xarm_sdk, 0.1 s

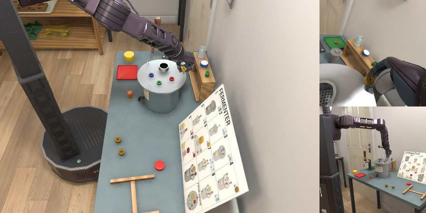R 475 -444 956, 0 3 -100, 99 -17 -1, 19, tips 12 21 105, 20 54 106, 5 52 105, -8 36 47, -18 35 43. Base. Camera -65 -1129 1722, 34 55 -76, 86 -51 1
arm.set_servo_cartesian([474.5, -443.8, 955.9, -179.7, -1.9, 80.1])
arm.set_gripper_position(198)
arm.move_thumb(12.1, 21.4, 104.6)
arm.move_index(19.7, 53.8, 105.8)
arm.move_middle(4.8, 51.8, 105.1)
arm.move_ring(-8.5, 36.2, 47.3)
arm.move_little(-18.2, 34.7, 42.8)
base.move(0.0, 0.0, 0.0)

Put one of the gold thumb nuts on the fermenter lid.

arm.set_servo_cartesian([474.6, -444.3, 950.4, -179.7, -1.8, 80.1])
arm.set_gripper_position(37)
arm.move_thumb(13.3, 32.1, 102.3)
arm.move_index(18.6, 47.0, 104.0)
arm.move_middle(4.8, 47.7, 103.6)
arm.move_ring(-9.0, 35.7, 46.8)
arm.move_little(-17.9, 34.7, 42.7)
